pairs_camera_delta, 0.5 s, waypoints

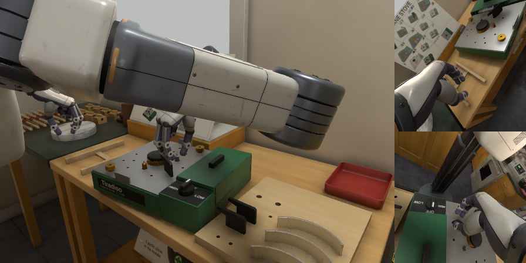R -49 49 657, -1 94 33, -85 17 -50, 18, tips 15 30 124, 24 63 125, 6 63 126, -10 40 65, -21 39 59. L -397 -5 835, 3 94 33, -93 15 -32, 24, tips 15 -28 124, 24 -67 125, 6 -67 125, -10 -40 66, -22 -39 60. Base. Camera 1186, -3 -94 -34

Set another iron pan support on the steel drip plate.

R: position x=+109 y=+49 z=-111 rotation rx=-0.2 ry=-13.4 rz=-6.3 grip=+1 thumb thumb_x=+0 thumb_y=+0 thumb_z=+0 index index_x=+0 index_y=+0 index_z=+0 middle middle_x=+0 middle_y=+1 middle_z=-1 ring ring_x=+0 ring_y=+1 ring_z=+0 little little_x=+0 little_y=+0 little_z=+0 | L: position x=+0 y=+0 z=+0 rotation rx=+0.0 ry=+0.0 rz=+0.1 grip=+1 thumb thumb_x=+0 thumb_y=+0 thumb_z=+0 index index_x=+0 index_y=+0 index_z=+0 middle middle_x=+0 middle_y=+1 middle_z=+0 little little_x=+0 little_y=+0 little_z=+0 | base forward=+0 left=+0 turn_left=+0.0
